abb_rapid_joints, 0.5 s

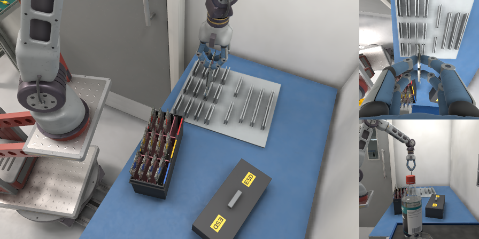R joints -20 17 102 1 61 29, 771 175 275, 0 1 -100, 99 -17 -1, 0, tips 18 -8 146, 18 8 146, -18 8 146, -18 -9 146. Torso joints 384. Base. Camera 763 -469 916, -8 54 -84, 99 14 0
MoveAbsJ [-19.8,17.2,102.2,0.6,60.7,29.1], vmax, fine, tool0;
g_MoveTo 0.2;
Set_thumb [18.5,-7.9,145.9];
Set_index [18.4,8.3,146.2];
Set_middle [-18.4,7.8,146.2];
Set_ring [-18.4,-8.5,145.8];
Set_torso [383.8];
Set_base [0.0,0.0,0.0];

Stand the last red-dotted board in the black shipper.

MoveAbsJ [-9.5,5.3,111.2,0.8,64.6,12.7], vmax, fine, tool0;
g_MoveTo 0.0;
Set_thumb [18.4,4.2,140.2];
Set_index [18.4,-9.3,137.4];
Set_middle [-18.4,-10.4,136.6];
Set_ring [-18.4,9.4,136.8];
Set_base [0.0,-0.1,0.0];
